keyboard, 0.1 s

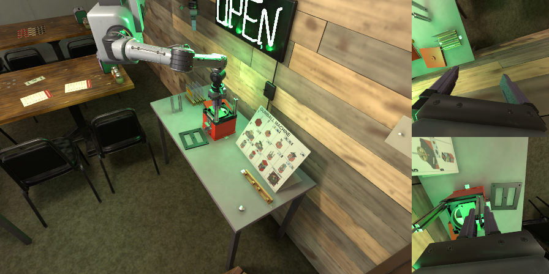R 64 859 1140, 0 100 0, -87 0 -49, 19. L -89 642 1840, 0 100 0, -5 0 100, 94. Base. Camera 1854, 0 70 72, 100 0 0

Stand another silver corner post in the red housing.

R> z12
